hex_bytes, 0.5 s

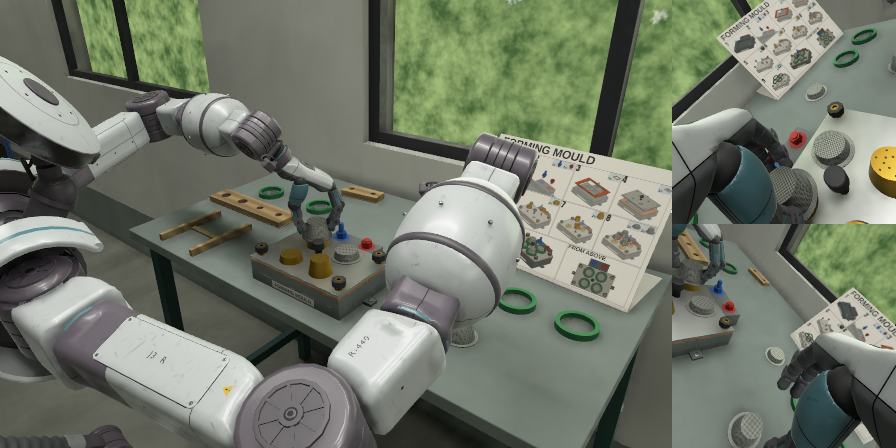R 220 474 795, 0 100 0, 18 0 98, 64, tips 21 16 154, 33 100 155, 9 100 155. L -62 534 1094, 0 100 -1, -95 0 -32, 45, tips 22 -25 153, 34 -91 155, 9 -90 154. Base. Camera 1511, -1 44 90, 100 3 0

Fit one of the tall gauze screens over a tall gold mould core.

800800800800800800767800800800800800800800800800802802907800800800BD5800800800800800800800800800800800800
